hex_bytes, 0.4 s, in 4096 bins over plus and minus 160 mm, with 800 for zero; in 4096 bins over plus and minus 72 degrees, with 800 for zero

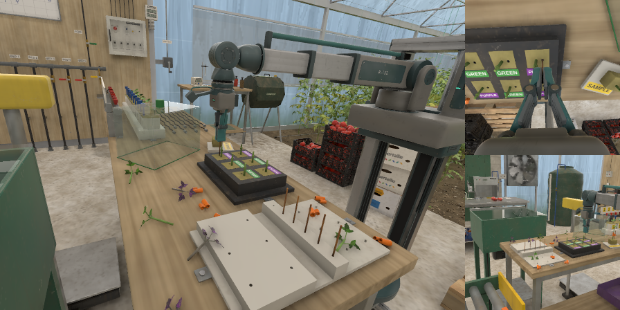R -23 204 701, 1 100 1, -47 0 88, 2. Camera 1174, 2 35 94, 100 -7 0

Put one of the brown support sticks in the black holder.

80280084D800800800FFF
